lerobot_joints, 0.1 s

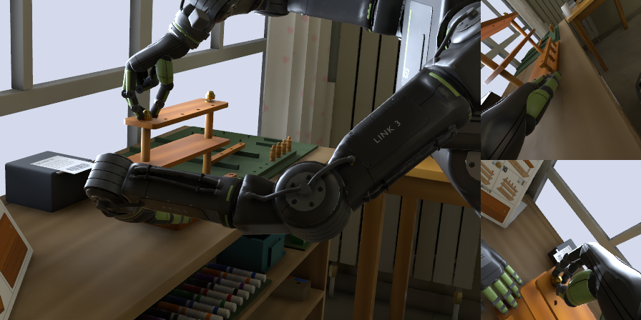R joints 95 29 -93 103 59 -79 76, 533 -65 197, 0 0 -100, 100 2 0, 4, tips 10 37 123, 24 59 126, 4 55 124, -10 43 56, -22 42 51. L joints 45 13 -37 56 83 -83 -86, 505 46 -22, -3 -22 -97, 23 95 -22, 30, tips 56 -104 74, 27 -144 97, 5 -153 102, -17 -145 97, -40 -123 85. Torso joints 393. Base. Camera 372 1247 469, 0 -97 -26, -100 -1 6
{"right_j1.pos": 95.3, "right_j2.pos": 29.3, "right_j3.pos": -92.6, "right_j4.pos": 102.9, "right_j5.pos": 58.8, "right_j6.pos": -78.9, "right_j7.pos": 76.5, "right_grip.pos": 5, "right_thumb_x.pos": 9.9, "right_thumb_y.pos": 37.4, "right_thumb_z.pos": 123.1, "right_index_x.pos": 24.1, "right_index_y.pos": 58.6, "right_index_z.pos": 125.5, "right_middle_x.pos": 3.8, "right_middle_y.pos": 55.1, "right_middle_z.pos": 124.1, "right_ring_x.pos": -10.4, "right_ring_y.pos": 42.6, "right_ring_z.pos": 55.5, "right_little_x.pos": -22.1, "right_little_y.pos": 41.9, "right_little_z.pos": 50.8, "left_j1.pos": 44.9, "left_j2.pos": 13.1, "left_j3.pos": -36.9, "left_j4.pos": 56.1, "left_j5.pos": 83.0, "left_j6.pos": -83.5, "left_j7.pos": -85.6, "left_grip.pos": 31, "left_thumb_x.pos": 55.5, "left_thumb_y.pos": -103.9, "left_thumb_z.pos": 74.4, "left_index_x.pos": 26.8, "left_index_y.pos": -143.7, "left_index_z.pos": 96.9, "left_middle_x.pos": 4.6, "left_middle_y.pos": -153.2, "left_middle_z.pos": 102.1, "left_ring_x.pos": -17.3, "left_ring_y.pos": -145.2, "left_ring_z.pos": 97.1, "left_little_x.pos": -40.0, "left_little_y.pos": -123.2, "left_little_z.pos": 84.8, "t1.pos": 393.2, "forward.pos": 0.0, "left.pos": 0.0, "turn_left.pos": 0.0}

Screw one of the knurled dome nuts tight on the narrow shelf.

{"right_j1.pos": 95.3, "right_j2.pos": 29.0, "right_j3.pos": -92.6, "right_j4.pos": 102.9, "right_j5.pos": 58.5, "right_j6.pos": -79.7, "right_j7.pos": 77.7, "right_grip.pos": 0, "right_thumb_x.pos": 20.9, "right_thumb_y.pos": 58.4, "right_thumb_z.pos": 115.1, "right_index_x.pos": 21.1, "right_index_y.pos": 44.6, "right_index_z.pos": 120.5, "right_middle_x.pos": 5.8, "right_middle_y.pos": 47.1, "right_middle_z.pos": 120.1, "right_ring_x.pos": -10.8, "right_ring_y.pos": 42.9, "right_ring_z.pos": 55.2, "right_little_x.pos": -21.7, "right_little_y.pos": 42.0, "right_little_z.pos": 50.6, "left_j1.pos": 45.1, "left_j2.pos": 13.0, "left_j3.pos": -38.8, "left_j4.pos": 56.2, "left_j5.pos": 80.2, "left_j6.pos": -83.1, "left_j7.pos": -84.1, "left_grip.pos": 15, "left_thumb_x.pos": 55.7, "left_thumb_y.pos": -103.8, "left_thumb_z.pos": 75.0, "left_index_x.pos": 26.9, "left_index_y.pos": -142.6, "left_index_z.pos": 96.7, "left_middle_x.pos": 5.3, "left_middle_y.pos": -128.7, "left_middle_z.pos": 122.6, "left_ring_x.pos": -17.2, "left_ring_y.pos": -145.1, "left_ring_z.pos": 97.3, "left_little_x.pos": -40.0, "left_little_y.pos": -123.6, "left_little_z.pos": 84.0, "t1.pos": 392.9, "forward.pos": 0.0, "left.pos": 0.0, "turn_left.pos": 0.0}
